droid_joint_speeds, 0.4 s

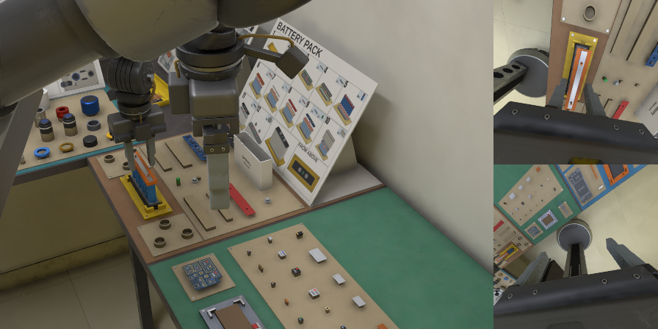R joints 120 18 -95 131 -74 24 -154, 372 -107 458, 0 0 -100, 0 -100 0, 110. L joints 54 81 -110 117 -39 -27 45, 232 486 89, 0 0 -100, 94 35 0, 33. Torso joints 919. Base. Camera 350 -723 868, 8 83 -55, 99 -10 -1

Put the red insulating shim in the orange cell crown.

[0.00, 0.00, 0.00, -0.01, 0.00, 0.00, -0.01, 0.00, 0.10, -0.05, 0.08, 0.00, -0.21, 0.04, 0.12, 0.70, 0.000, 0.000, 0.000, 0.000]
